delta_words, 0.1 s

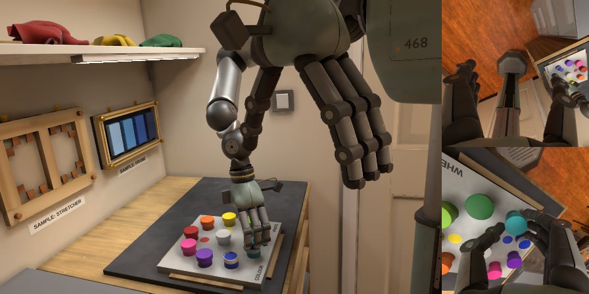R 37 420 656, 7 98 -18, 26 -19 -95, 37, tips 0 -27 144, 23 22 146, 0 28 147, -23 23 146. L 72 93 303, 0 100 0, -60 0 80, 126, tips 0 76 145, 23 -74 147, 0 -74 147, -23 -74 147. Base. Camera 1357, -3 27 96, 100 9 0

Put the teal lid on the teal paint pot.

R right 1 down 3 near 5 tipaway 2 tipleft 1 close 15t500503500i500500500m500495499r500500500 L near 2 tipaway 0 B500500500
